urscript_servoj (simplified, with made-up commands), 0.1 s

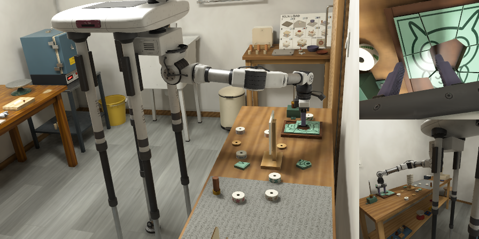R joints 1 87 -105 74 -89 76 60, 733 348 36, 0 -1 -100, 24 -97 1, 57. Torso joints 657. Base. Camera 1110 -1451 877, -47 78 -40, 87 48 -10
servoj([0.0215, 1.5213, -1.8252, 1.2980, -1.5501, 1.3220, 1.0406])
rq_move(123)
set_torso([0.657])
set_base([0.000, 0.000, 0.0000])

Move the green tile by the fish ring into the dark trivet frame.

servoj([0.0491, 1.5584, -1.8056, 1.3515, -1.5316, 1.3483, 0.9900])
rq_move(107)
